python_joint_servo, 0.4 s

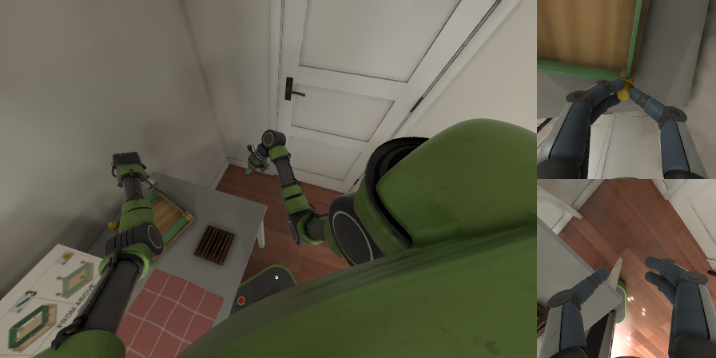R joints 11 13 101 43 -108 85, 571 -237 931, 23 0 -97, 9 -100 2, 50, tips 0 -34 146, 12 33 147, -12 33 147. L joints -1 43 50 -19 -60 -146, 762 238 905, -5 -3 -100, 88 47 -5, 7, tips 0 12 145, 12 -11 146, -12 -14 146. Torso joints 664. Base. Camera 96 -35 1656, 47 -27 -84, -50 -87 0
right.servo_j([0.190, 0.227, 1.756, 0.750, -1.881, 1.483])
right.gripper.move(0.050)
right.move_thumb(0.000, -0.034, 0.146)
right.move_index(0.012, 0.033, 0.147)
right.move_middle(-0.012, 0.033, 0.147)
left.servo_j([-0.015, 0.748, 0.866, -0.334, -1.053, -2.554])
left.gripper.move(0.007)
left.move_thumb(0.000, 0.012, 0.145)
left.move_index(0.012, -0.011, 0.146)
left.move_middle(-0.012, -0.014, 0.146)
torso.move(0.664)
base.move(0.000, 0.000, 0.000)

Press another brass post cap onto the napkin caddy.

right.move_thumb(0.000, -0.035, 0.146)
right.move_index(0.012, 0.033, 0.146)
right.move_middle(-0.012, 0.033, 0.146)
left.servo_j([-0.011, 0.745, 0.841, -0.341, -1.014, -2.545])
left.gripper.move(0.000)
left.move_thumb(0.000, 0.000, 0.140)
left.move_index(0.012, -0.002, 0.143)
left.move_middle(-0.012, -0.006, 0.143)
